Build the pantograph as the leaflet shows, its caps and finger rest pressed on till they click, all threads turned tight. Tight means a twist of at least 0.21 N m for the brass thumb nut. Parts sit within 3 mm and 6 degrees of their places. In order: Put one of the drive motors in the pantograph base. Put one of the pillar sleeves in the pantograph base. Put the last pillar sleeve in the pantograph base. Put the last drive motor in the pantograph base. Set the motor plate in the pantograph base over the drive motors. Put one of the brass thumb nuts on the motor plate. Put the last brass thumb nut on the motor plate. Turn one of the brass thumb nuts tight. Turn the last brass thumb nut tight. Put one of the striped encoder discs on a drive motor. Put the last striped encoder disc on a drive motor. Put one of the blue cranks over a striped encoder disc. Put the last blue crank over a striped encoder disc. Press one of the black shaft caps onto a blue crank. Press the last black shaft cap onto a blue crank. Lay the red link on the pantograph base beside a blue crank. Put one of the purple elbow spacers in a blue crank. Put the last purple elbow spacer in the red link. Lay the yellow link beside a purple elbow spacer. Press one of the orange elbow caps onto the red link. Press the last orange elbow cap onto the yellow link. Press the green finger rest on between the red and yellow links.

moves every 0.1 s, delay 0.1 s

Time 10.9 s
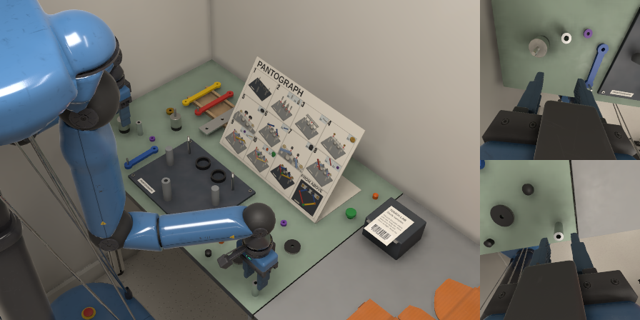C546 R511826463500600500567500425036e432767458 L411818603501600500567500426053e364767541

L498499513
L499499506
hold
hold
hold
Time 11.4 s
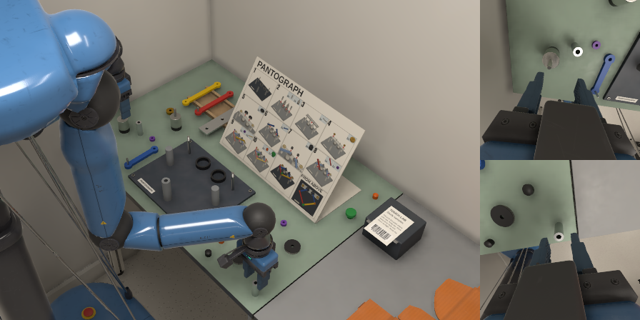C546 R511826463500600500567500425036e432767458 L411818609500600500567500426053e366767543

hold
L499500504500504500500
L499500508500509500500
L499500511500513500500
L498500514500516500500
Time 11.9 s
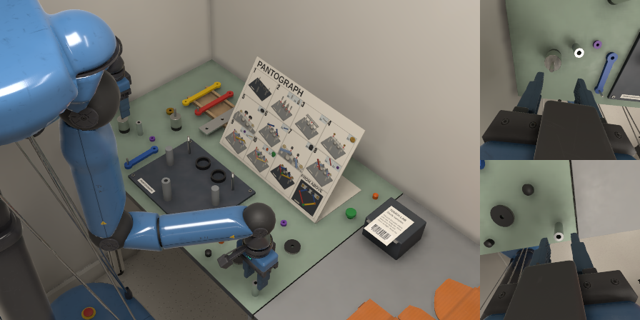C546 R511826463500600500567500425036e432767458 L410818612500600500557500418053e367767545

L498500512500513500500
L499500507500508501500
hold
L500500501500501500500
hold
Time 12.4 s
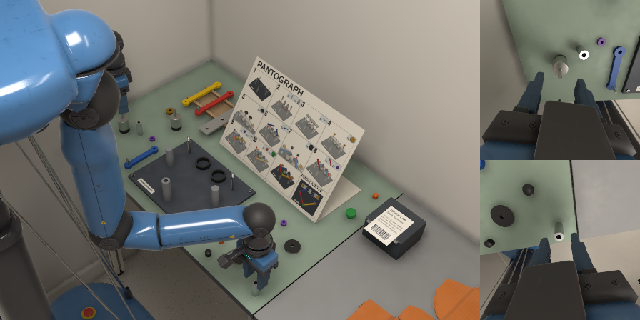C546 R511826463500600500567500425036e432767458 L410818615500600500545500411053e368767548

hold
L500505499
L500513499
L500524499
L500532499
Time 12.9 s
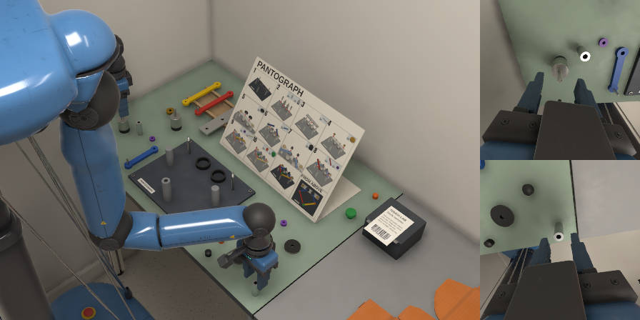C546 R511826463500600500567500425036e432767458 L410824615500600500545500411053e368767548

L500532499
L500526500
L500518501
L500511500
hold
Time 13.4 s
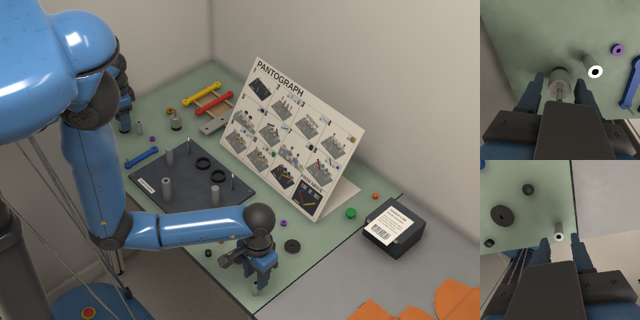C546 R511826463500600500567500425036e432767458 L410837615500600500545500411053e369767548

hold
L500500500501500500460
L500500500501500500460
L500500500500500500460
hold
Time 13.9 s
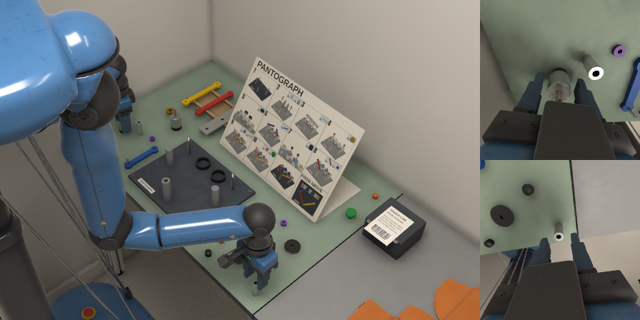C546 R511826463500600500567500425036e432767458 L410837615500600500545500411050e368767548

L499499500500500500460
L499499500500500500465
hold
hold
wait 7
L500491500
